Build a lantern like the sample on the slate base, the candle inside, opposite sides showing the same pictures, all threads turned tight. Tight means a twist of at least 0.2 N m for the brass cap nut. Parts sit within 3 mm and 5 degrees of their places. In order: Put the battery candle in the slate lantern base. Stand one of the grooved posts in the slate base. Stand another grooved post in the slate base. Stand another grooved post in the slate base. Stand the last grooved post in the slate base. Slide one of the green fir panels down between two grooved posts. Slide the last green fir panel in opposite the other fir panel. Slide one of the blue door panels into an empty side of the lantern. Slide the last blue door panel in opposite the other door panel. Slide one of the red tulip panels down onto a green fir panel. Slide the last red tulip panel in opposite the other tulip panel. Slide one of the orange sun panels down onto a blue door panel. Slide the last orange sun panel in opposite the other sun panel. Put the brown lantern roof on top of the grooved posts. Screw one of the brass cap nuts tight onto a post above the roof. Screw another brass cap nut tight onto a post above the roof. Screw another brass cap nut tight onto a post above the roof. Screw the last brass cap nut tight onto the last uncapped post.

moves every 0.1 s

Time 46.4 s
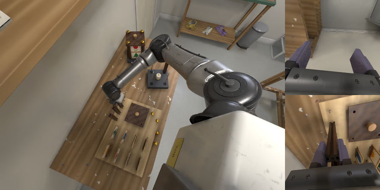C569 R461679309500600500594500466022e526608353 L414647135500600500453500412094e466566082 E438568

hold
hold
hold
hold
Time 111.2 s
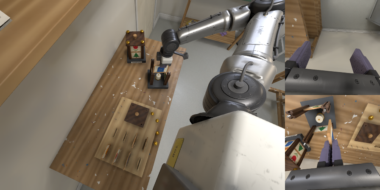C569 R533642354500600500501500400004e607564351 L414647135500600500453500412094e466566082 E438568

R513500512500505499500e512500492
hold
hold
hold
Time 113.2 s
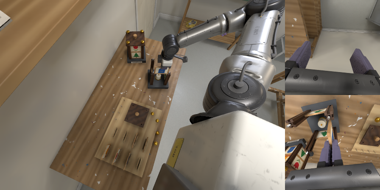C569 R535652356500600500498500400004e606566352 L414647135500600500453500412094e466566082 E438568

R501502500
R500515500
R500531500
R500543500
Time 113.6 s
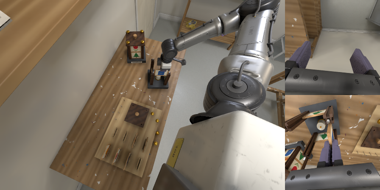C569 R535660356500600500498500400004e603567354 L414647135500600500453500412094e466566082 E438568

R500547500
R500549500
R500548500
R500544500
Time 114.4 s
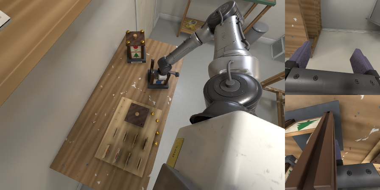C569 R535690356500600500498500400004e585580361 L414647135500600500453500412094e466566082 E438568

R500502500
hold
hold
R500500500500500500514
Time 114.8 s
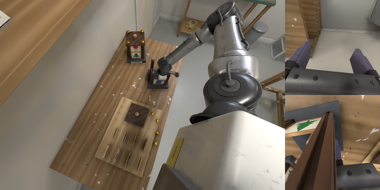C569 R535691356500600500498500400004e585580361 L414647135500600500453500412094e466566082 E438568

hold
hold
hold
hold
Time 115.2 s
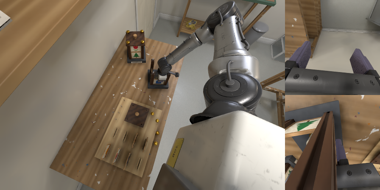C569 R535691356500600500498500400018e585580361 L414647135500600500453500412094e466566082 E438568

hold
hold
hold
R500487500
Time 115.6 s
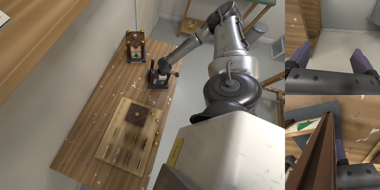C569 R535691356500600500498500400018e585580361 L414647135500600500453500412094e466566082 E438568

R500472500500500500506
R499459500500497500500
R497453498500494500500
R490449494500491500500
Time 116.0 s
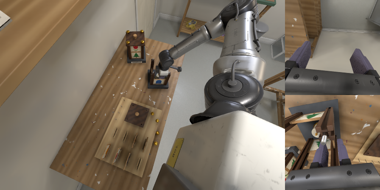C569 R534673355500600501503501400024e594573359 L414647135500600500453500412094e466566082 E438568

R483449489500490500500
R474452483499489500500
R468458477499488500500
R461466472500488500500
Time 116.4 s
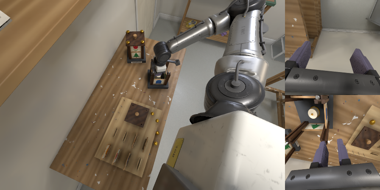C569 R523654348500600500520500402024e596570358 L414647135500600500453500412094e466566082 E438568

R458473468500489500500
R457481464500489500500e455509517
R458487461500489500500e447508516
R458491459500488500500e442510514
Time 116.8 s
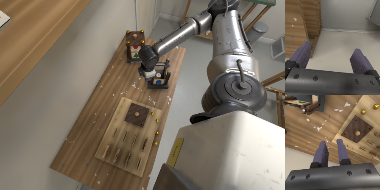C569 R506646333500600501535501406024e579573364 L414647135500600500453500412094e466566082 E438568

R461497456499489500500
R463501455499489500500
R465504453500489500500
R467506451500489500500
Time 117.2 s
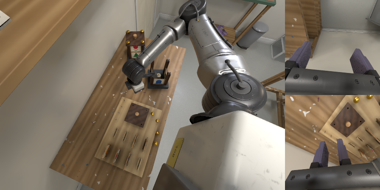C569 R492646316500600501548500412024e553579366 L414647135500600500453500412094e466566082 E438568

R471509450500489500500e434515490
R475511449500488500500
R477513447499488500500
R481515446499489500500
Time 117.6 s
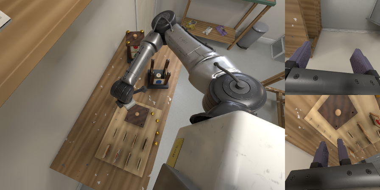C569 R480652292501600500563500423024e526587361 L414647135500600500453500412094e466566082 E438568

R484516446500489500500
R487517446500489500500
R490518446500489501500
R493519445499489501500e458522461
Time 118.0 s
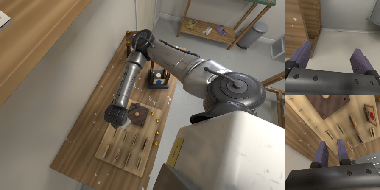C569 R475658273500600501573501432024e505597347 L414647135500600500453500412094e466566082 E438568

R496520445499489500500e461521458
R498522446500489500500
R501523446500489500500
R503523447500489500500
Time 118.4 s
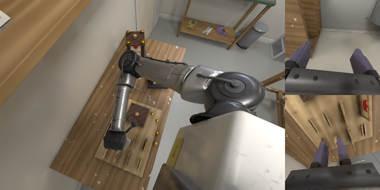C569 R474668247500600501584500446024e490607329 L414647135500600500453500412094e466566082 E438568

R504524448500489500500
R506526448499489500500
R508527451499489500500
R508526462500491500500
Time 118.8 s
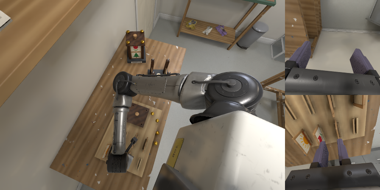C569 R477679226500600500592500460024e484617309 L414647135500600500453500412094e466566082 E438568

R505523473500493501500
R503514487500496501500
hold
R500500501
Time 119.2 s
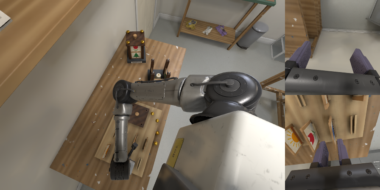C569 R478684221499600501594501465024e483621301 L414647135500600500453500412094e466566082 E438568

hold
R500502500
R500515500e502503498
R500528500500499499500
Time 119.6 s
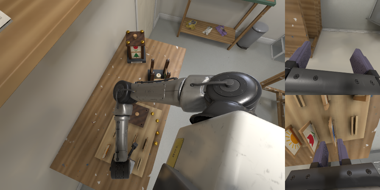C569 R478687221499600501594501465024e483621300 L414647135500600500453500412094e466566082 E438568

R500530499
R500523500
R500512500
hold
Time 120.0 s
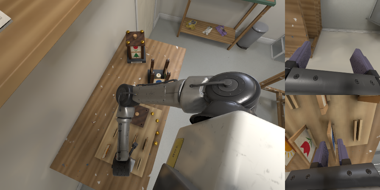C569 R478696221500600501594500465024e486625299 L414647135500600500453500412094e466566082 E438568

R500500500
R500500500499500500476
hold
hold
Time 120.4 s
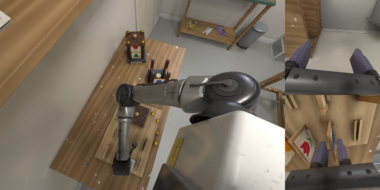C569 R478697221500600500594500465024e486625299 L414647135500600500453500412094e466566082 E438568

hold
hold
hold
hold
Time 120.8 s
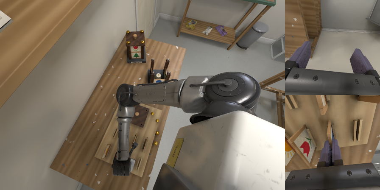C569 R478697221500600500594500465004e486625299 L414647135500600500453500412094e466566082 E438568

hold
hold
hold
R500486500
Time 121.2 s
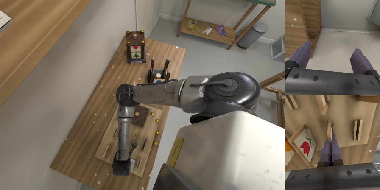C569 R478697221500600500594500465004e486625299 L414647135500600500453500412094e466566082 E438568

R499471501500501500500
R498458507501505500500
R498453514501508500500e491479519
R497452524500510500500
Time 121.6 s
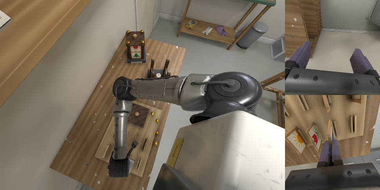C569 R477678225500600500591500458004e483619304 L414647135500600500453500412094e466566082 E438568

R496455534500510500500
R496461542500510500500
R497465546500511500500
R498470549500511499500
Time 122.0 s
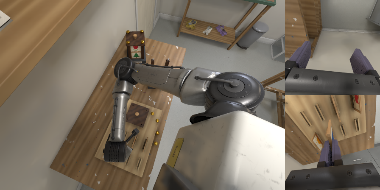C569 R476662242500600500584500445004e486609321 L414647135500600500453500412094e466566082 E438568

R499473551500510499500
R500476553501510500500
R501478554501511500500
R503481554500511500500e537474544
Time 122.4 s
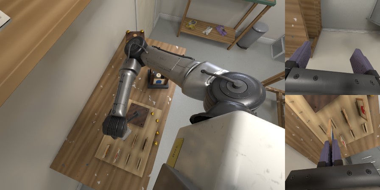C569 R476652264500600500574500433004e497600340 L414647135500600500453500412094e466566082 E438568

R505483555500510500500
R507484555500510500500
R508486555500510500500
R510487555500510500500
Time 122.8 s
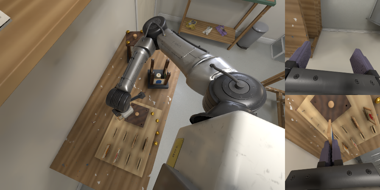C569 R479646287500600499564500423004e517590356 L414647135500600500453500412094e466566082 E438568

R512488555501510499500
R514490555501511500500
R516491554500511500500
R519492554500510500500e559480512
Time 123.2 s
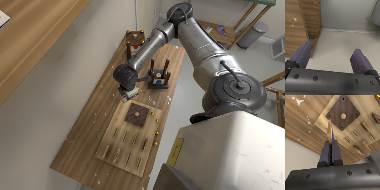C569 R486642310500600499552500414004e541582365 L414647135500600500453500412094e466566082 E438568

R520493554500510500500
R522494553500510500500
R524495552501510500500
R526496551501510500500
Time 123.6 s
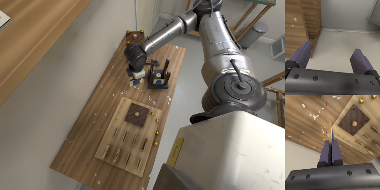C569 R494639329500600500540500409004e565576366 L414647135500600500453500412094e466566082 E438568

R528498550500510500500
R530499549500511499500
R531500548500511500500
R532501548501510500500
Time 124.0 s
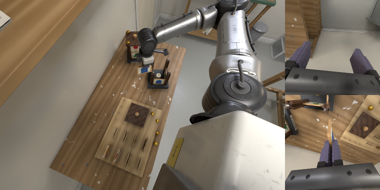C569 R508639352500600499524500403004e584571363 L414647135500600500453500412094e466566082 E438568

R535502547501510500500
R536503545500510500500
R537504544500510500500
R538505542500510499500
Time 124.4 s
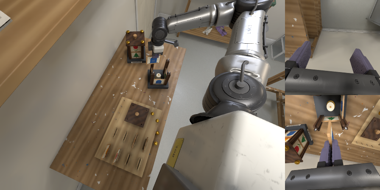C569 R521640368500600500512500401004e598568357 L414647135500600500453500412094e466566082 E438568

R538506540500510500500e522496489
R533506534501509500500e517498491
R525505525501507500500e511499494
R513503513e505499498
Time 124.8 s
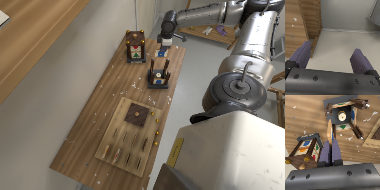C569 R536642383500600500499500400004e605566353 L414646135500600500453500412094e466566082 E438568

R505502504e502501499
hold
hold
hold
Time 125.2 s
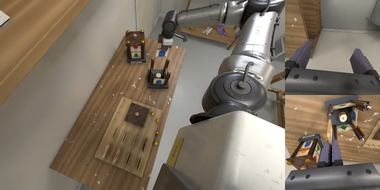C569 R536643383500600500499500400004e605566353 L414647135500600500453500412094e466566082 E438568

hold
R499507500500500497500
R498514500500501494500
R497516500500501495500
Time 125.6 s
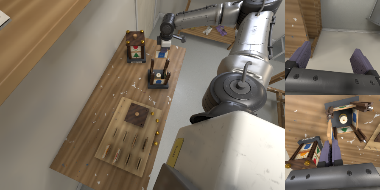C569 R536645383504600500498500400004e603567354 L414647135500600500453500412094e466566082 E438568

R499513500500500497500
R500510500500500498500
R500508500
R498504500
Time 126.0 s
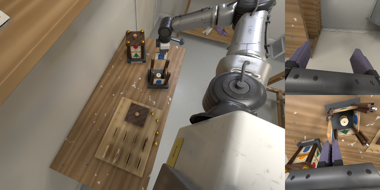C569 R535650383507600500498500400004e600568356 L414647135500600500453500412094e466566082 E438568

R497502500
R499501501500500503500
R502503500500500505500
R504503500500500506500
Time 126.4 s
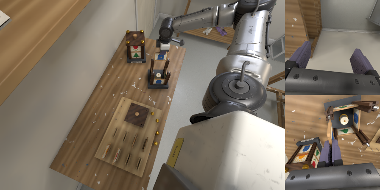C569 R535651384504600500498500400004e600568356 L414647135500600500453500412094e466566082 E438568

R503502500500500504500
hold
hold
hold
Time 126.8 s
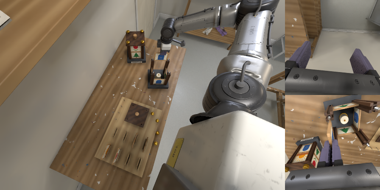C569 R536651384500600500498500400004e602567355 L414647135500600500453500412094e466566082 E438568

R500516500
R500532500
R500544499
R500547499
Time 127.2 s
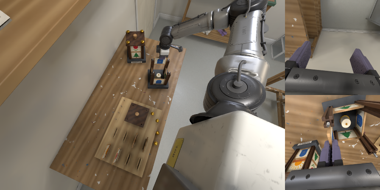C569 R536665383500600500498500400004e597569357 L414647135500600500453500412094e466566082 E438568

R500549500
R500548500
R500544500
R500538500
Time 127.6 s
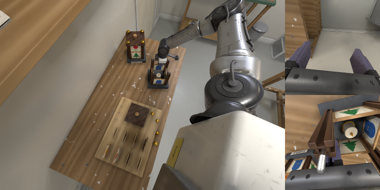C569 R536682384500600500498500400004e587576361 L414647135500600500453500412094e466566082 E438568

R501527500e481510505
R500516500e488505503
R499506501
hold
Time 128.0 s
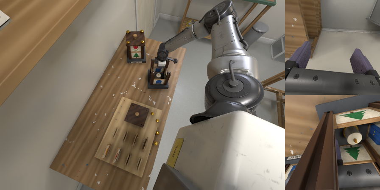C569 R536690384500600500498500400004e582580363 L414647135500600500453500412094e466566082 E438568

hold
hold
R500501499500500500514
hold
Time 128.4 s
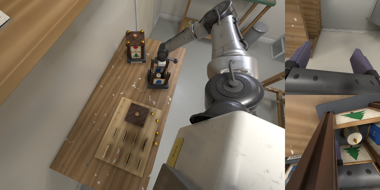C569 R536690384500600500498500400004e582580363 L414647135500600500453500412094e466566082 E438568

hold
hold
hold
R500499501
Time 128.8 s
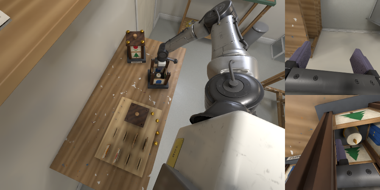C569 R536691383500600500498500400018e582580363 L414647135500600500453500412094e466566082 E438568

hold
hold
hold
R500488500
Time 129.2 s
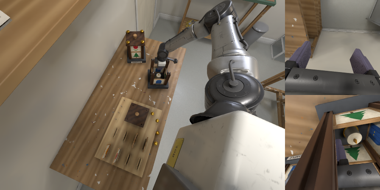C569 R536690383500600500498500400018e582580363 L414647135500600500453500412094e466566082 E438568

R500474499500500500506
R500463497
R499459492
R496458481
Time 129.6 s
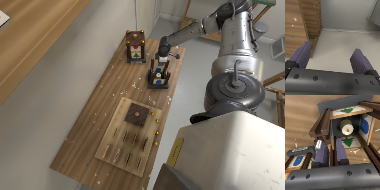C569 R536677382500600500498500400020e590574360 L414647135500600500453500412094e466566082 E438568

R494458471
R492461462
R491467459
R491477458
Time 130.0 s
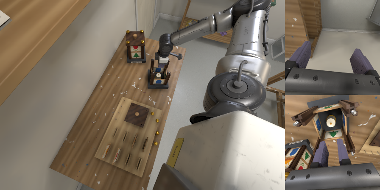C569 R532660366500600501498501400024e599569356 L414647135500600500453500412094e466566082 E438568

R492487461
R495501472
R495510483500499500500
R491505486500496500500
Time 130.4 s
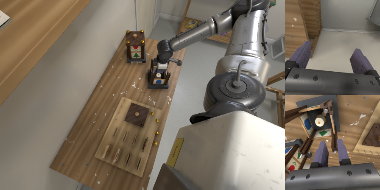C569 R530660356500600501499501400024e599569357 L414647135500600500453500412094e466566082 E438568

R484494483499493500500
R473491475499489500500
R464495466500486500500
R461500459500485500500
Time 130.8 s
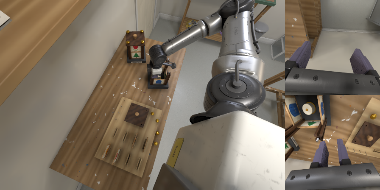C569 R518657344500600500515500401024e590572360 L414647135500600500453500412094e466566082 E438568

R463502456500485500500e451516514
R466504454500485500500e448516512
R468505453500484501500e447516509
R473508451499484500500e446519505
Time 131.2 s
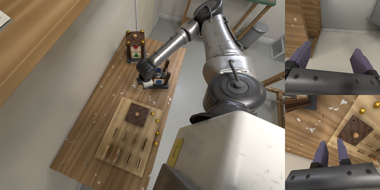C569 R504659325500600500537500407024e570580365 L414647135500600500453500412094e466566082 E438568

R476509449499484500500
R480509448500485500500
R484510446500485500500
R489511445500485500500
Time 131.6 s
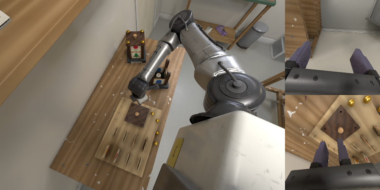C569 R496663303500600500556500417024e546589364 L414647135500600500453500412094e466566082 E438568

R493512446500485500500
R498513445500484500500e450528479
R502513445499484500500e452527475
R505514445499485500500e456529471
